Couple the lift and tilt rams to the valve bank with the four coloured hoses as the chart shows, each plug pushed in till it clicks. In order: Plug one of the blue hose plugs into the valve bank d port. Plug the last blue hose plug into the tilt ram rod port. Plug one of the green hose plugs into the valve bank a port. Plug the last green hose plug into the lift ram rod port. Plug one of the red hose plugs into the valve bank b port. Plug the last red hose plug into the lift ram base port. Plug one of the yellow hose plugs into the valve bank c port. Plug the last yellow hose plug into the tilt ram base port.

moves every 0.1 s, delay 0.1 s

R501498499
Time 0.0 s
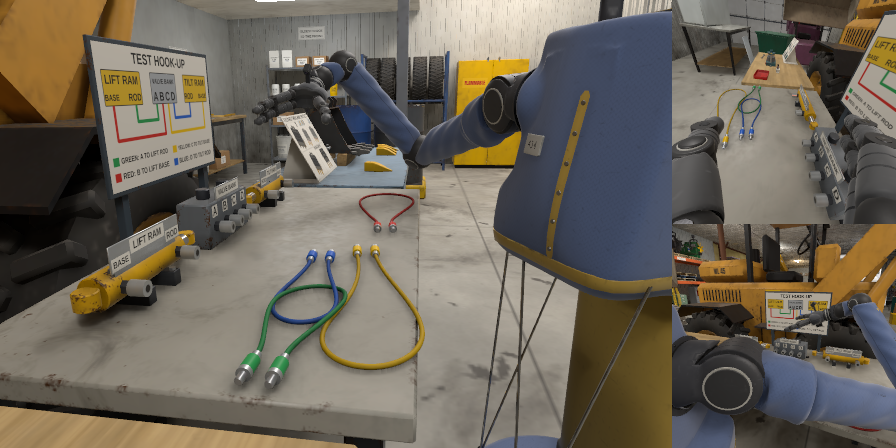C516 R471512556475536410403493525152t500408677i515590678m485590678e572551666

R501496499
R502491499e502495500
R502484499e502488499
R501477499e501481499
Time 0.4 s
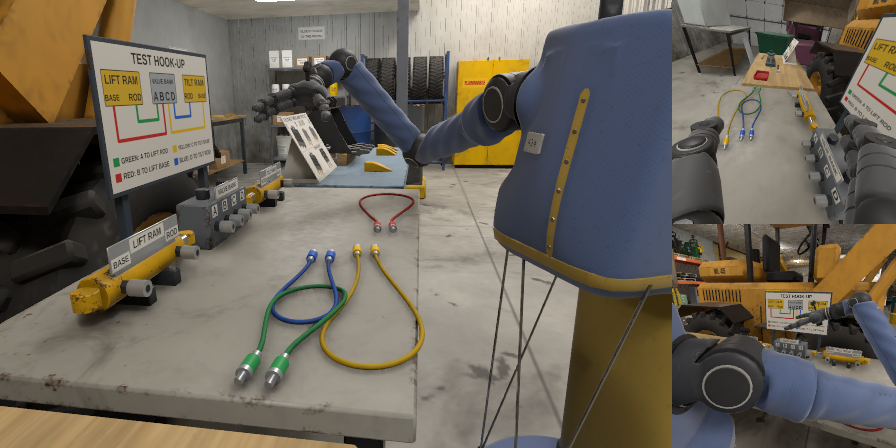C516 R471509556475535410403493525152t500408677i515590678m485590678e572547666

R501473498e500478500
R501472499e500477501
R501476499e501481500
R502479499e502484499
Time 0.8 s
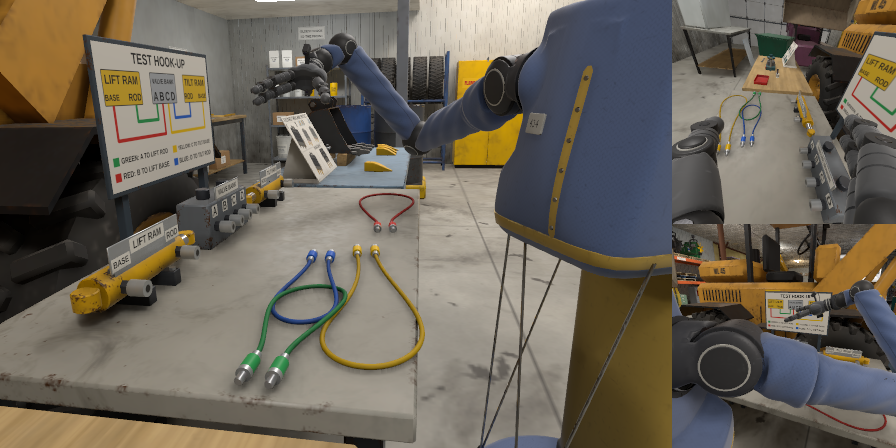C516 R471499556475536410403493525152t500408677i515590678m485590678e572539667

R502478499e502483499
R501478499e502481500
R501479499e502482500
R502480499e501484499
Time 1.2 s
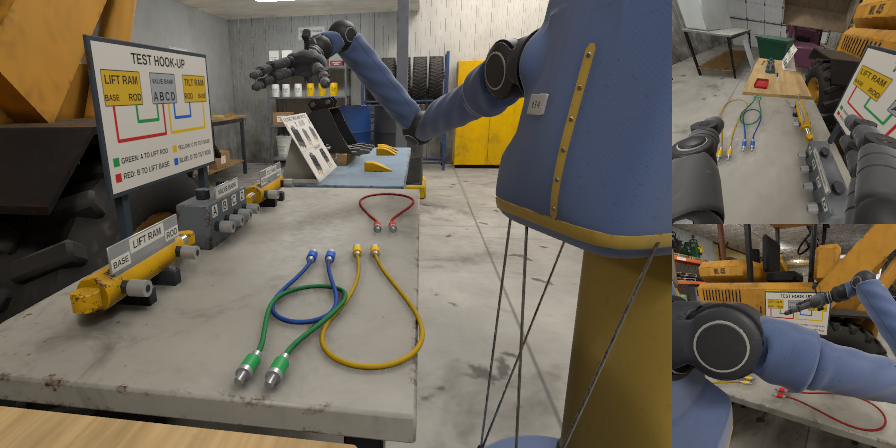C516 R471490556475536410403493525152t500408677i515590678m485590678e572530667

R502479499e502484499
R501483499e503485499
R501490499e503491499
hold
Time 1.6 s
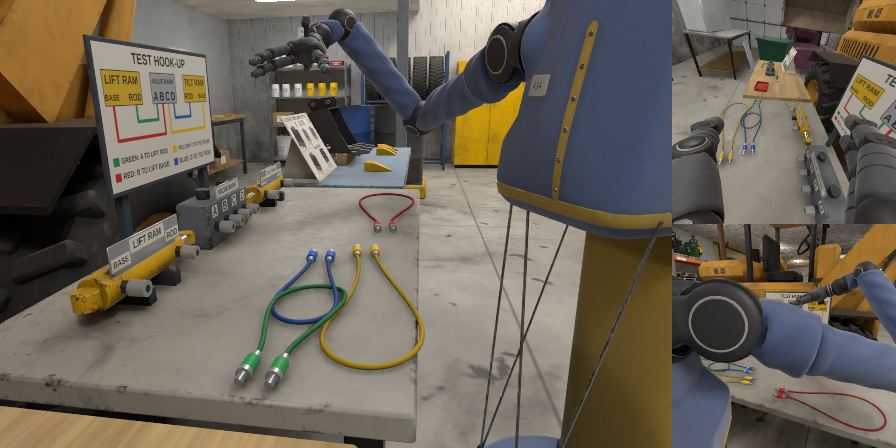C516 R471483556475536410403493524152t500408677i515590678m485590678e572521666

hold
hold
hold
hold
B500503497
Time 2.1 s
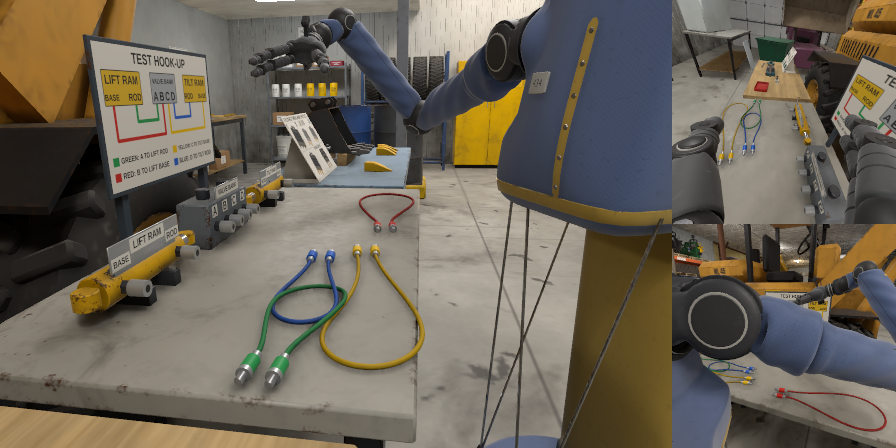C516 R471483556475536410403493525152t500408677i515590678m485590678e572521666

B501511490
B502521479
B503532468
B504542458
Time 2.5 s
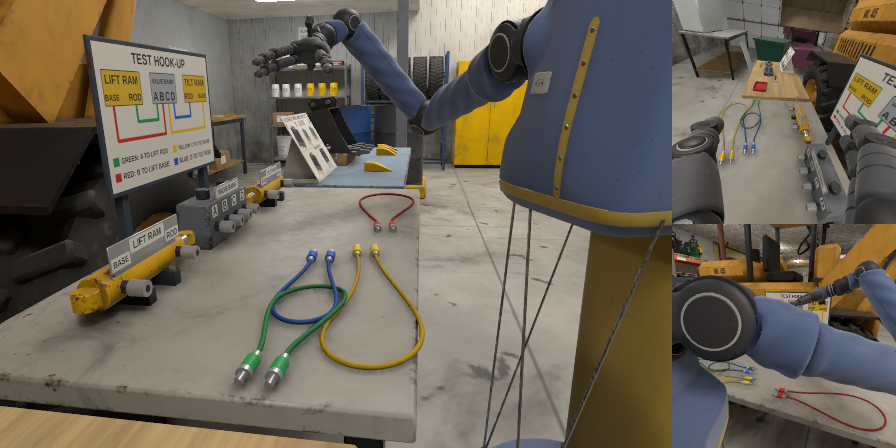C516 R475483557471535411404494529152t500408677i515590678m485590678e585520662

B506550450
B507557444
B508563439
B508564437
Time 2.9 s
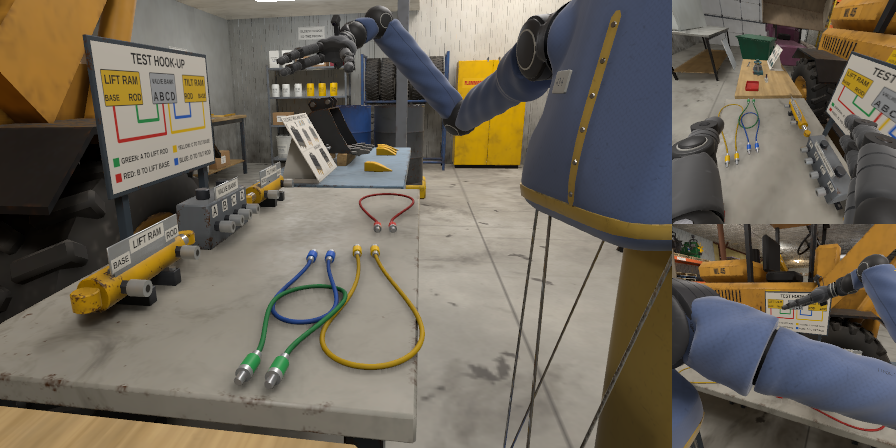C516 R489482559459535416409493542152t500408677i515590678m485590678e608520649

B508564435
B507562438
B507559442
B506553448
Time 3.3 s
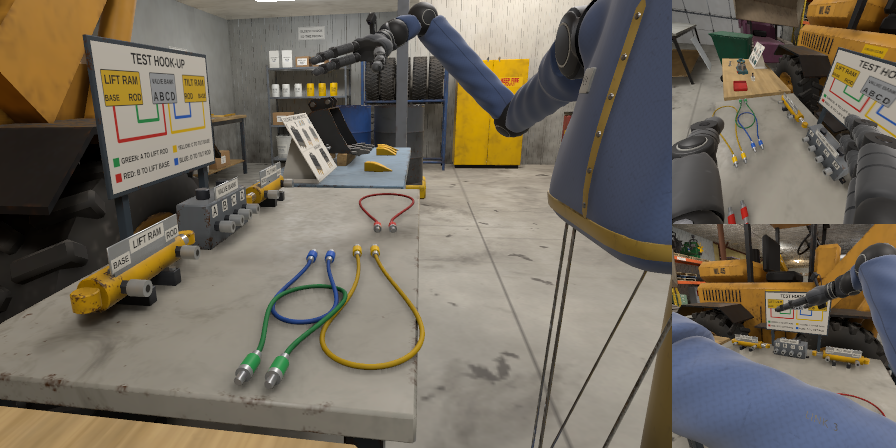C516 R508482558444535425419493558152t500408677i515590678m485590678e643521624

B505545456
B504536464
B502524476
B501513487
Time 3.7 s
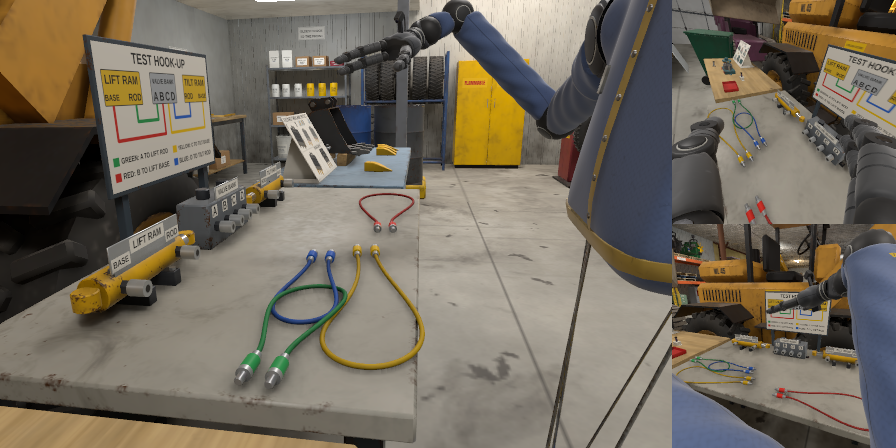C516 R522482555433536435428493570152t500408677i515590678m485590678e666521600

hold
hold
hold
hold
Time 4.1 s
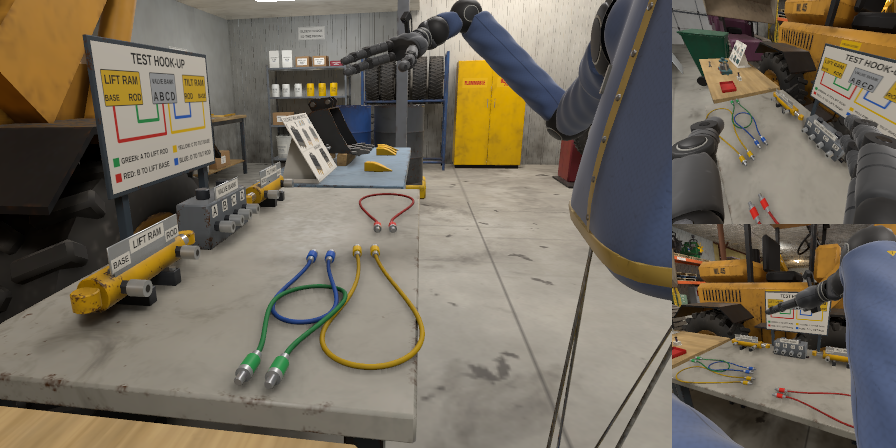C516 R524483556432535436429494571152t500408677i515590678m485590678e668521598

hold
hold
hold
hold
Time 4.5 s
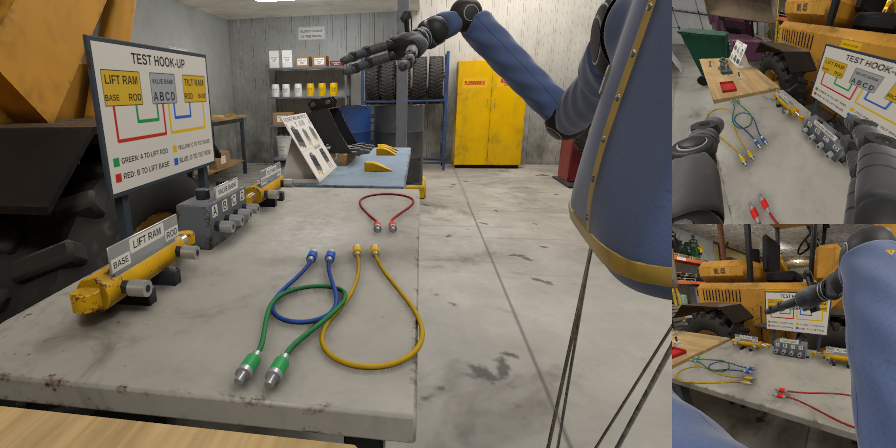C516 R524482555432536436429493570152t500408677i515590678m485590678e667521599

R498503494t500508500i500492500m500492500
R495509489t500512500i500488500m500488500
R492516484501500501500t500511500i500489500m500489500
R490521479502499501500t500509499i500490499m500490499
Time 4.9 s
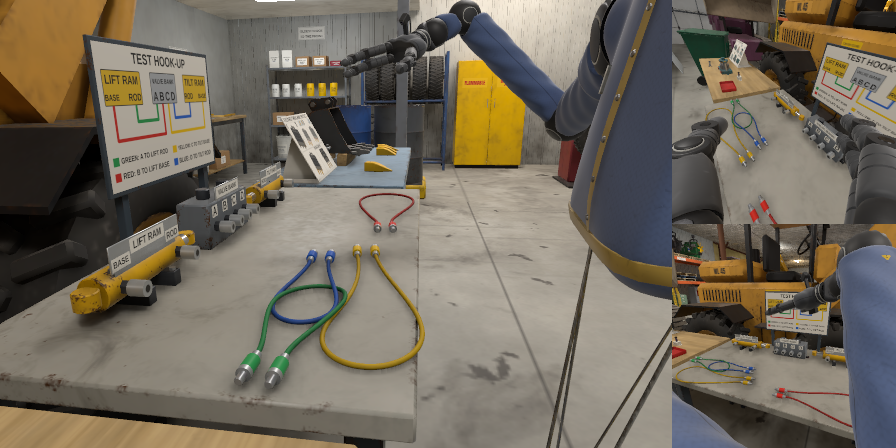C516 R522485553432536435429493570144t500416677i515582679m485582679e667522598

R487525476502499502500t500507500i500489500m500489500
R486529473503498504500t500506500i500489500m500489500
R486531472505498505500t500506500i500488500m500488500
R485530472506498505500t500507500i500489500m500489500
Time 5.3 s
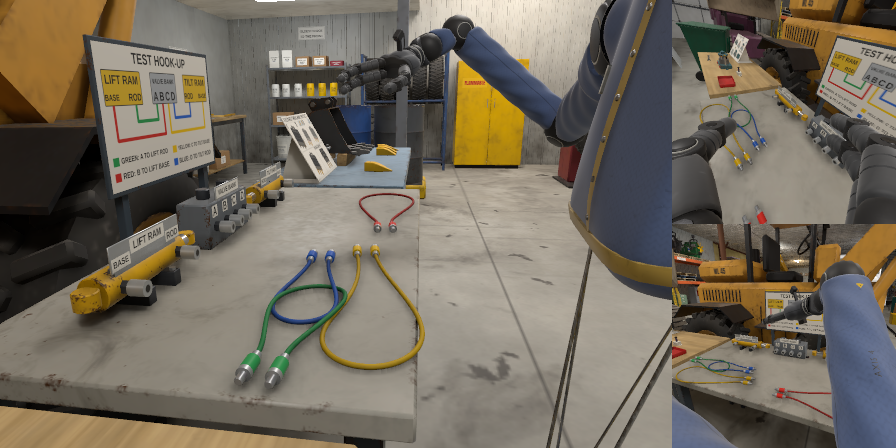C516 R516496544433536435428488568120t500426677i515569678m485569678e666526597

R485530473506497506500t500507500i500489500m500489500e500507497
R485530473506497506500t500508500i500488500m500488500e499508497
R485530472507497506500t500509500i500488500m500488500
R485529472508497505500t500509500i500488500m500488500
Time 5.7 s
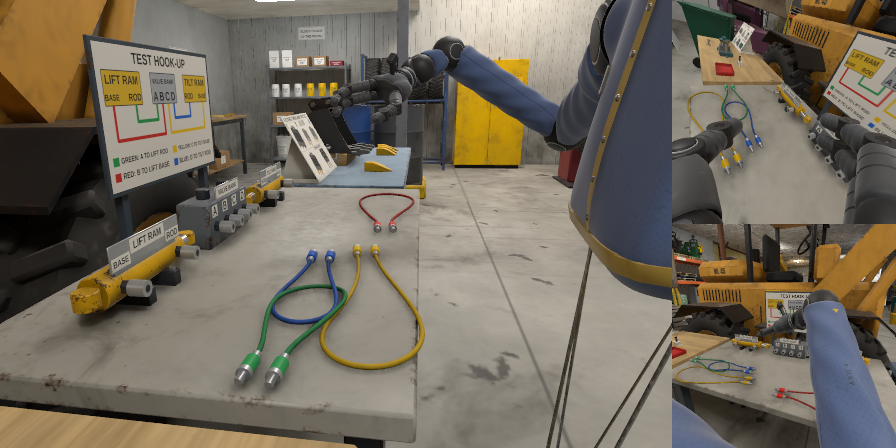C516 R509510532433536435426477564098t500434677i515555678m485555678e665529596

R487525476509497502500t500509500i500488500m500488500
R489521479510497499500t500509500i500488500m500488500
R490518481511497497500t500509500i500488500m500488500e483464516
R492513484510498496500t500511500i500488500m500488500e485461516
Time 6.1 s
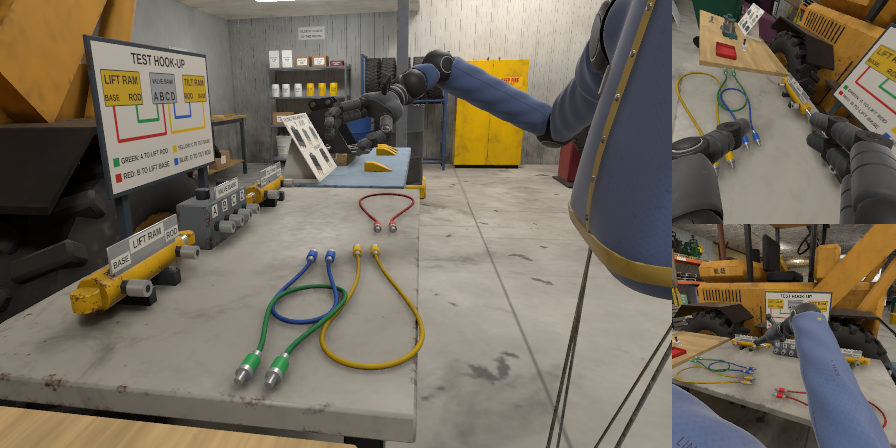C516 R503523521435542437424466556073t500446677i515541678m485541678e659525599

R495507490507499496500t500511500i500487500m500487500e486471511
R496506493506499497500t500512500i500494500m500494500e485486506
R496506493507499497500t500512500i500494500m500494500e480499503
R496507491507499496500t500513500e477505502
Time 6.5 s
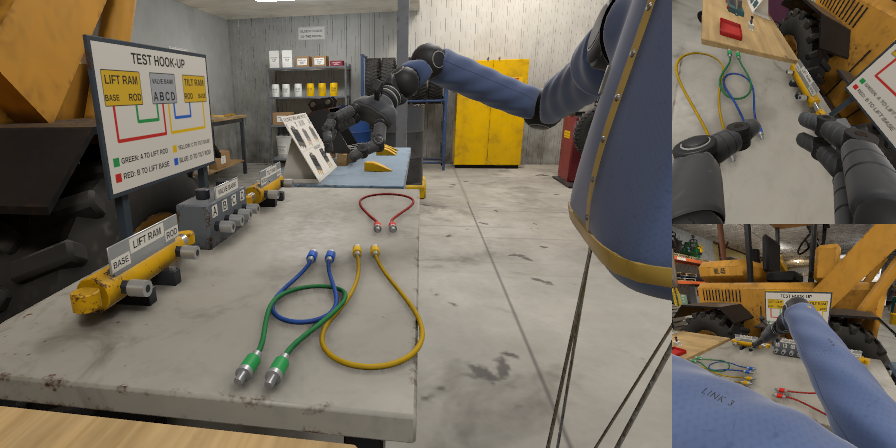C516 R501528517439553441421464550046t500459677i515527678m485527678e651513604

R496507491506498496500t500506499i500498499m500498499
R496506490507498496500t500512496i500490497m500490497
R495507490509498494500t500505500i500499500m500499500
R495507490509498494500t500511497i500492498m500492498
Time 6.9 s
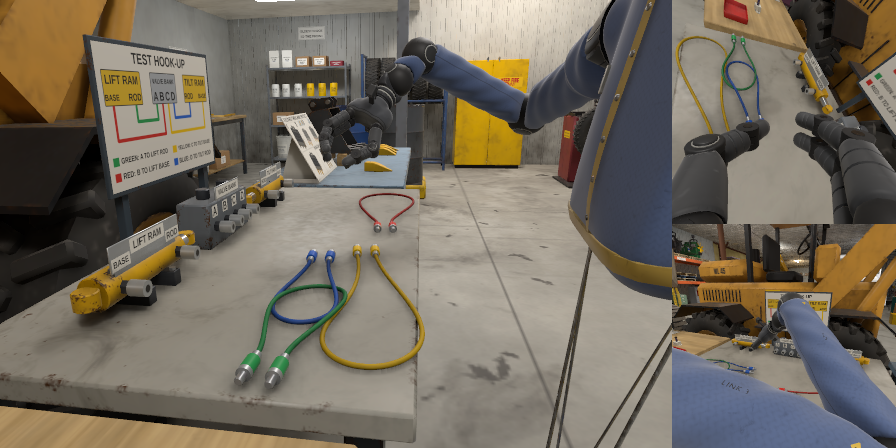C516 R499532513443561445418463544029t500471676i515523677m485523677e638517604

R494507489509498494500t500498501i500504501m500504501
R495507489509498494500t500498501i500504501m500504501
R496506491508498494500
R497506492508498494500t500499501
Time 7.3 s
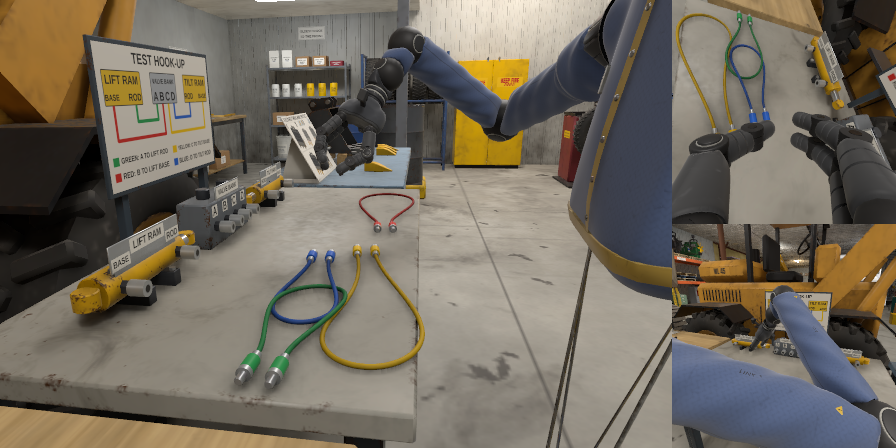C516 R496536510450573452414465537024t500475675i515521677m485521677e619521603

R496505491508498495500e466497496
R496505490507498495500e471486499
R496506491507498494500e476475503
R496506492507498494500e478469504
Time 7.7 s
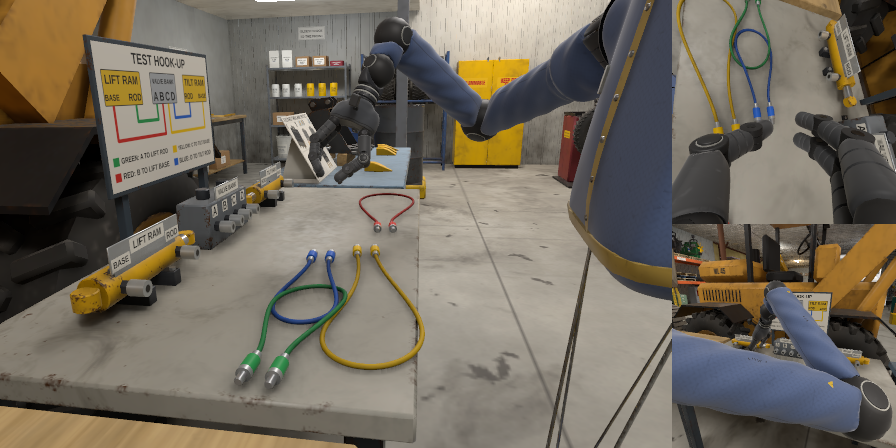C516 R494540506458581459410468531027t500474676i515524678m485524678e604519601

R497506492507498495500e479468503
R497505492507498495500e480467503
R497505492506498495500e480468501
R497506492506498495500e478470498
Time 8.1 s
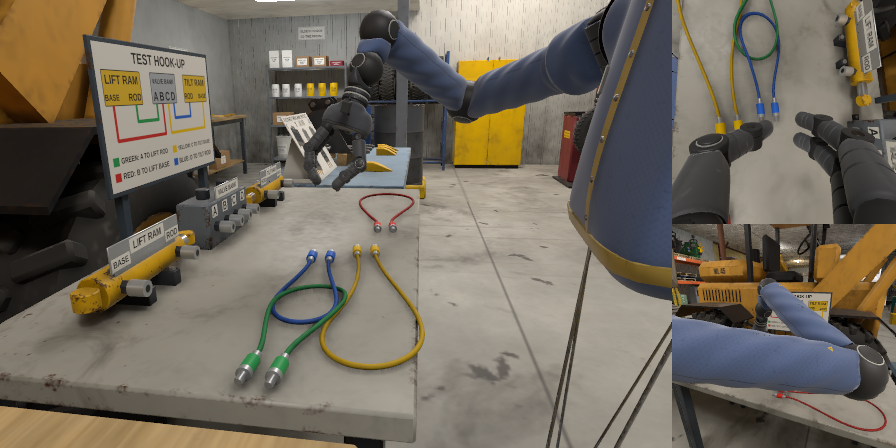C516 R493544504465588467407473525027t500474676i515524678m485524678e593505602

R496507492507498494500e477469498
R495508491507498494500e472467494
R495509490508497493500e468466491
R495510489508497493500e467466489
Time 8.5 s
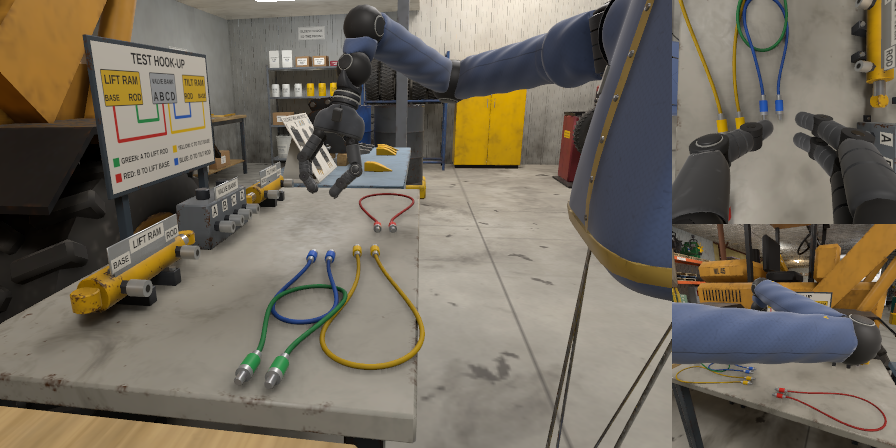C516 R491548501474593475404479520027t500474676i515524678m485524678e581491600

R495511489508498493500e465466487
R494517486510497491500e456464479
R491523483512496488500e443462468
R490528482511497489500e446465465
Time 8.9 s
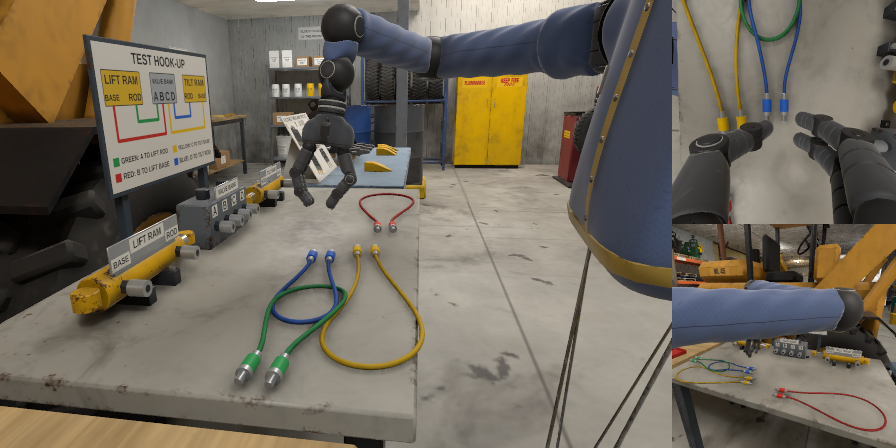C516 R488554496486598487402488513027t500474676i515524678m485524678e564475592

R491527484508498492500e457470467
R495522489505499495500e471477475
R498516493503499498500e484481485
R499508496e493489492
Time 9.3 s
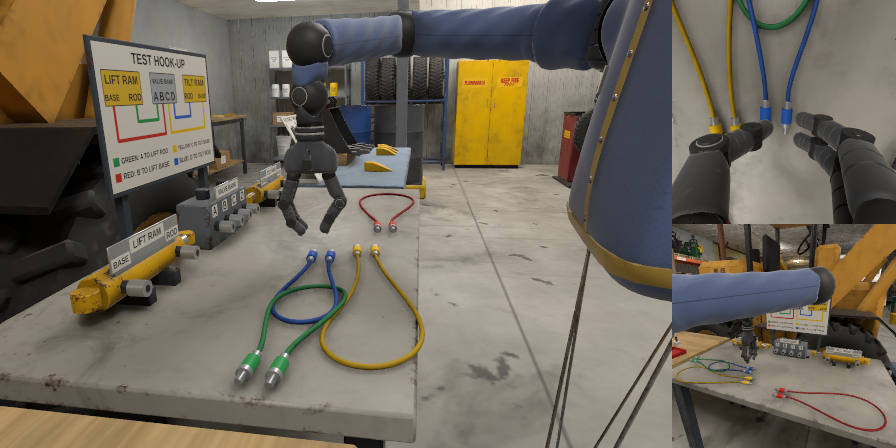C516 R484568490500600500400500509027t500474676i515524678m485524678e543459576

R500502497
hold
hold
hold
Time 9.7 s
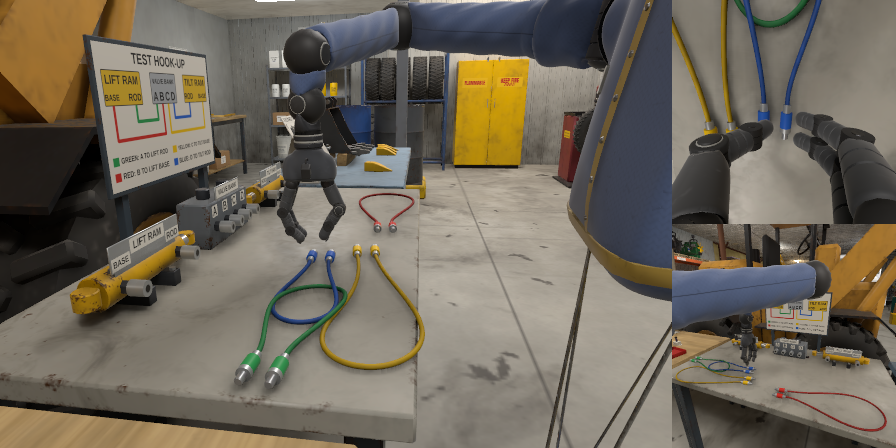C516 R484569490500600500400500509027t500474676i515524678m485524678e542458576

hold
hold
R501497498
R501497497
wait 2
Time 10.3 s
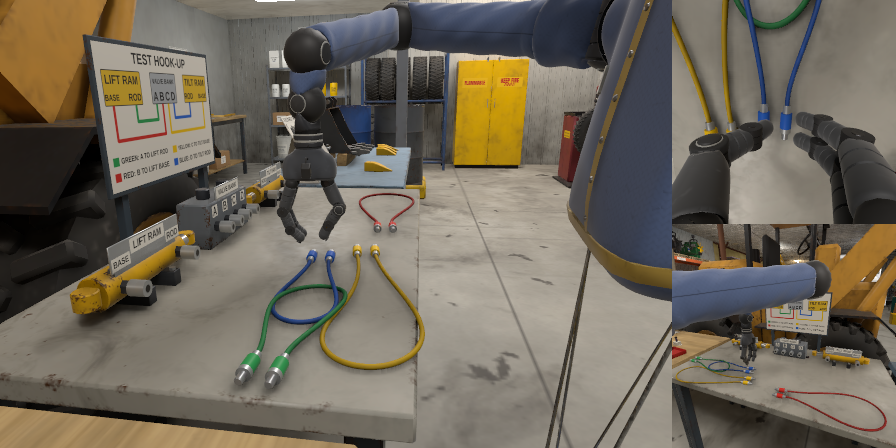C516 R484569489500600500400500509027t500474676i515524678m485524678e542458575

R501498499
hold
R501500501t500499500i500501500m500501500
R500503505e504497503
R499507510e505491502
R499510516500501500500e508489504
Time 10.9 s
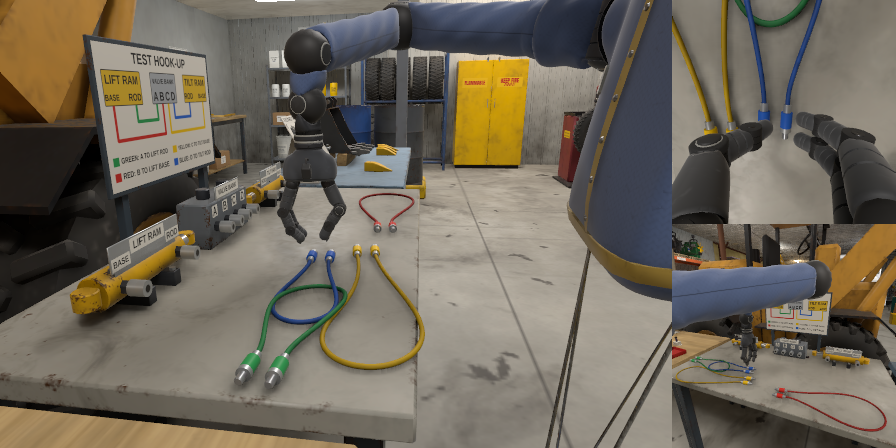C516 R484570491500600500400500509028t500474676i515524678m485524678e542457576

R499514518e508490504
R499518515e505495503
R499518510e502504502
R500516504
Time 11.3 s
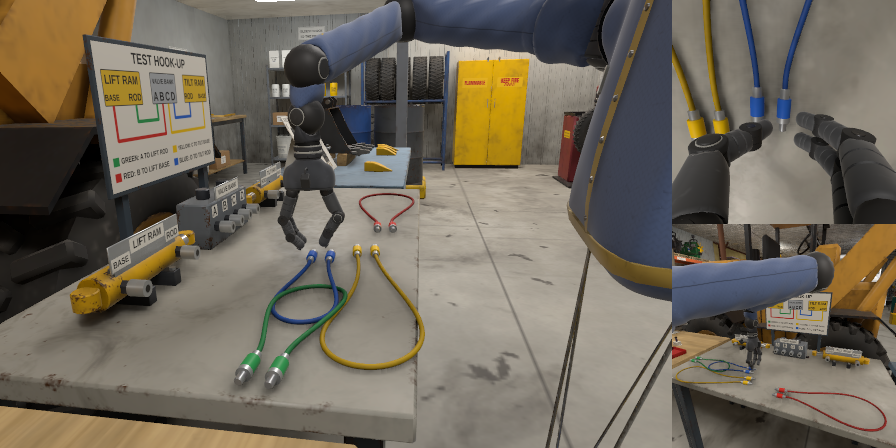C516 R483577498500600500400500509029t500473676i515525678m485525678e545452577

R501511499
R501503495
R501500492
R501500489
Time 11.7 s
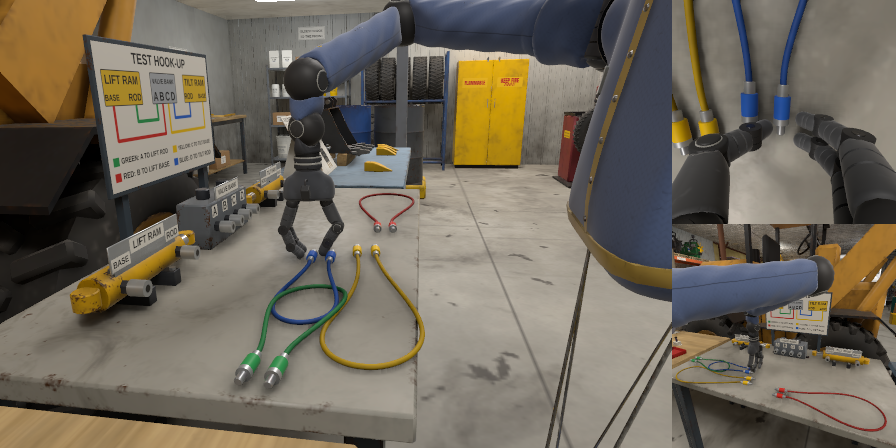C516 R483581499500600500400500510028t500473676i515524678m485524678e544455577

R501500486
R501500485i500501501m500502501
R501500487i500502501
R501500490
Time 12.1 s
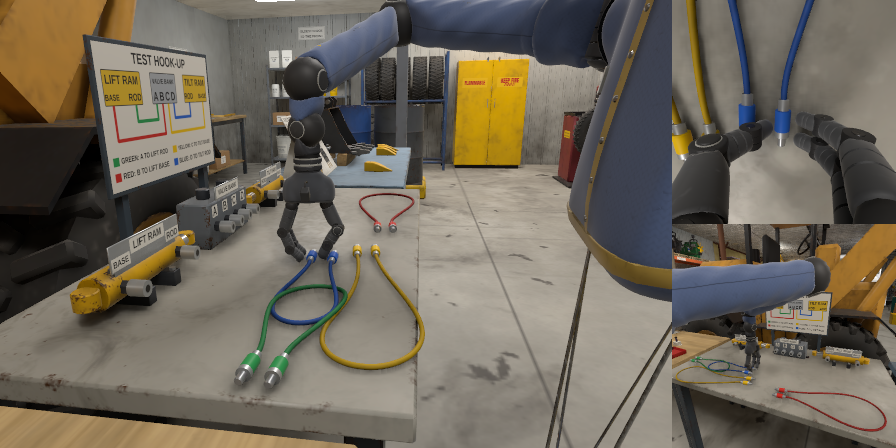C516 R483581494500600500400500510028t500474676i515524678m485524678e541455574

R501500493
hold
hold
hold
